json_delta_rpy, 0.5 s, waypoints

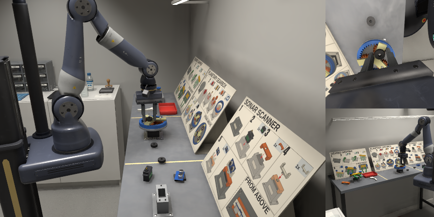R 392 9 103, -1 0 -100, -99 15 1, 37. Base. Camera 71 -1026 529, 33 88 -33, 94 -35 -1

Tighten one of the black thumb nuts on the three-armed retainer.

{"arm": {"position": {"x": 0.2, "y": -0.7, "z": -1.0}, "rotation": {"roll": 0.2, "pitch": -0.1, "yaw": 60.5}}, "base": {"forward": 0.0, "left": -0.1, "turn_left": 0.0}}
